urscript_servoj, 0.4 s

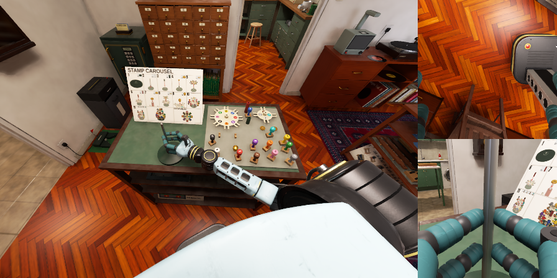R joints 1 17 -30 98 109 -4 -4, 547 -28 124, 83 57 0, 57 -83 0, 4, tips 19 -9 131, 19 11 131, -19 10 131, -19 -11 131. L joints 37 130 -21 113 -53 97 -85, 292 450 398, 0 0 -100, 0 -100 0, 112, tips 19 66 131, 19 -66 131, -19 -66 131, -19 66 131. Torso joints 750. Base. Head -26 52. Camera 119 -31 622, 55 -27 -79, -44 -90 0
servoj([0.0128, 0.2918, -0.5161, 1.7038, 1.8966, -0.0694, -0.0693]) # right
rq_move(246) # right
set_thumb([0.019, -0.009, 0.131]) # right
set_index([0.019, 0.011, 0.131]) # right
set_middle([-0.019, 0.010, 0.131]) # right
set_ring([-0.019, -0.011, 0.131]) # right
servoj([0.6491, 2.2615, -0.3671, 1.9738, -0.9228, 1.6917, -1.4807]) # left
rq_move(0) # left
set_thumb([0.019, 0.066, 0.131]) # left
set_index([0.019, -0.066, 0.131]) # left
set_middle([-0.019, -0.066, 0.131]) # left
set_ring([-0.019, 0.066, 0.131]) # left
set_torso([0.750])
set_base([0.000, 0.000, 0.0000])
set_head([-0.4512, 0.9158])

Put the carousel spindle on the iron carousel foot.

servoj([0.0006, 0.2909, -0.5138, 1.7127, 1.8904, -0.0606, -0.0701]) # right
rq_move(255) # right
set_thumb([0.019, 0.003, 0.125]) # right
set_index([0.019, -0.006, 0.122]) # right
set_middle([-0.019, -0.008, 0.121]) # right
set_ring([-0.019, 0.004, 0.124]) # right
servoj([0.6499, 2.2616, -0.3681, 1.9741, -0.9230, 1.6916, -1.4810]) # left
set_base([0.000, 0.000, -0.0003])
